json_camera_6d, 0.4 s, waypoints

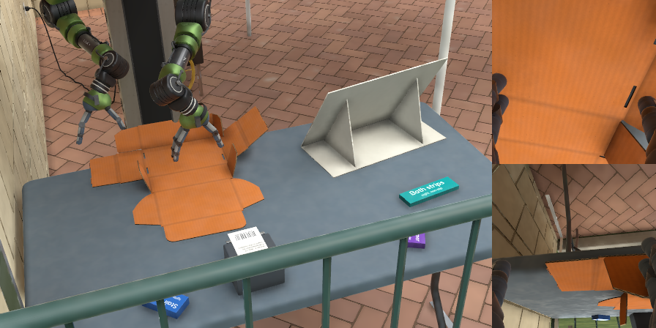R -463 -88 2100, 14 99 6, 97 -14 18, 126, tips 0 -75 146, 12 74 146, -12 74 147. L -149 -45 2001, 5 82 57, 92 -25 28, 126, tips 0 75 145, 12 -74 146, -12 -74 146. Base. Camera 1876, -5 -82 -57
{"right": {"position": [-0.463, -0.088, 2.100], "rotation": [-0.189, -0.038, 0.981, 0.973, -0.145, 0.182], "gripper": 0.126, "thumb": [0.000, -0.075, 0.146], "index": [0.012, 0.074, 0.146], "middle": [-0.012, 0.074, 0.147]}, "left": {"position": [-0.149, -0.045, 2.001], "rotation": [-0.377, -0.509, 0.774, 0.925, -0.253, 0.284], "gripper": 0.126, "thumb": [0.000, 0.075, 0.145], "index": [0.012, -0.074, 0.146], "middle": [-0.012, -0.074, 0.146]}, "base": [0.000, 0.000, 0.000]}

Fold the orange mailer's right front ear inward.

{"right": {"position": [-0.462, -0.087, 2.099], "rotation": [-0.189, -0.038, 0.981, 0.973, -0.145, 0.182], "gripper": 0.126, "thumb": [0.000, -0.074, 0.146], "index": [0.012, 0.074, 0.146], "middle": [-0.012, 0.073, 0.147]}, "left": {"position": [-0.150, -0.031, 2.013], "rotation": [-0.377, -0.509, 0.774, 0.925, -0.254, 0.284], "gripper": 0.126, "thumb": [0.000, 0.075, 0.146], "index": [0.012, -0.074, 0.146], "middle": [-0.012, -0.074, 0.147]}, "base": [0.000, 0.000, 0.000]}
